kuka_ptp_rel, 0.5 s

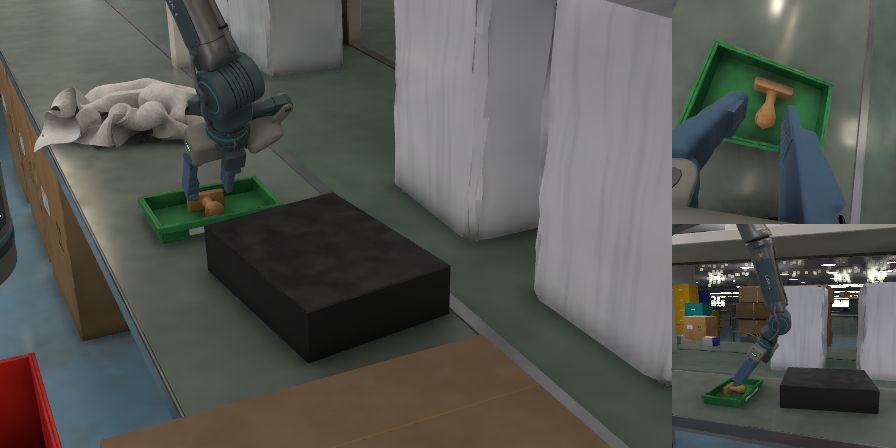R joints -17 52 107 49 46 18, 442 263 69, -35 46 -81, 71 70 9, 45. Torso joints 245. Camera 1144 -1003 656, -34 84 -42, 93 36 -3

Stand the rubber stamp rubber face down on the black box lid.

PTP_REL {A1 -0.51, A2 4.22, A3 -0.74, A4 3.12, A5 -2.36, A6 -3.71}
